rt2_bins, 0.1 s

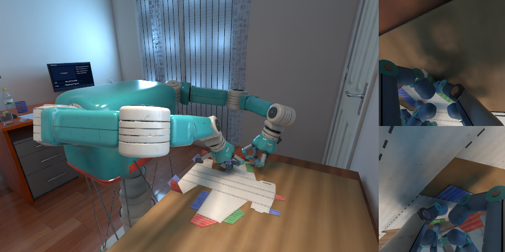R 422 111 819, 23 49 -84, 5 86 51, 4, tips 0 2 122, 19 0 91, 0 19 91, -19 0 91. L 495 161 817, -32 -13 -94, 87 34 -35, 0, tips 0 -7 119, 19 0 91, 0 -19 91, -19 0 91. Base. Camera 615 -522 1220, -48 81 -34, 87 50 -3

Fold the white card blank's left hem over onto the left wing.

0 128 128 128 128 128 128 173 128 128 128 128 128 128 128 128 128 128 128 128 128 128 128 128 128 128 196 128 129 128 128 128 128 128 128 128 128 128 128 128 128 128
